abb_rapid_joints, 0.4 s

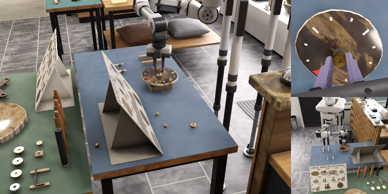R joints 16 96 -87 126 -83 89 -149, 502 283 95, 0 -1 -100, -98 19 0, 25. Torso joints 640. Base. Camera 501 1720 834, 4 -85 -53, -100 -3 -3
MoveAbsJ [16.1,96.0,-86.8,126.0,-82.9,89.4,-148.8], vmax, fine, tool0;
g_MoveTo 24.7;
Set_torso [640.1];
Set_base [0.0,0.0,0.0];

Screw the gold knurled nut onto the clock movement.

MoveAbsJ [16.0,94.5,-88.1,126.2,-84.9,89.2,-148.6], vmax, fine, tool0;
g_MoveTo 12.7;
Set_torso [641.0];
